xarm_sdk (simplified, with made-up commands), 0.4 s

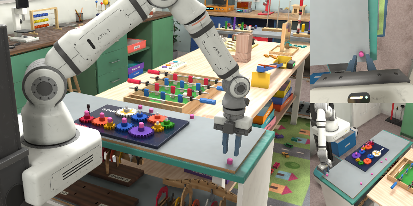R 431 -416 58, 1 0 -100, 0 -100 0, 27. Base. Camera -703 -770 637, 82 46 -34, 49 -87 0
arm.set_servo_cartesian([431.1, -416.4, 57.8, -179.8, -0.3, 0.0])
arm.set_gripper_position(208)
base.move(0.0, 0.0, 0.0)

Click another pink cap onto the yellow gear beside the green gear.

arm.set_servo_cartesian([430.6, -415.9, 53.0, -180.0, -0.4, 0.0])
base.move(0.1, 0.0, 0.0)
